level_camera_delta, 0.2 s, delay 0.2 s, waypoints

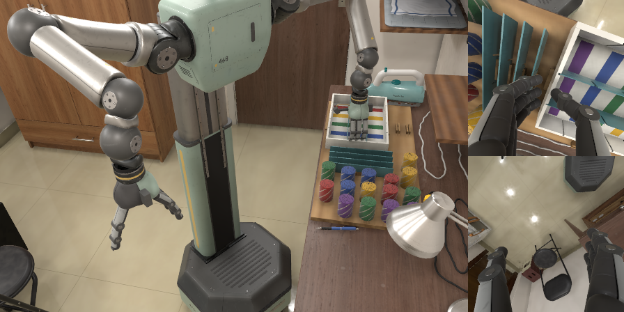R -246 692 657, 0 100 0, 77 0 64, 126, tips 0 -75 145, 23 74 147, 0 74 147, -23 74 147. L 409 1014 1391, -1 99 -10, 1 11 99, 14, tips 0 17 145, 23 -15 147, 0 -15 147, -23 -15 147. Base. Camera 1880, -4 61 79, 100 7 0

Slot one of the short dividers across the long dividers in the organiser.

R500500500 L485499470498526500501t500500500i500500500m500500500r500500500 B500500500
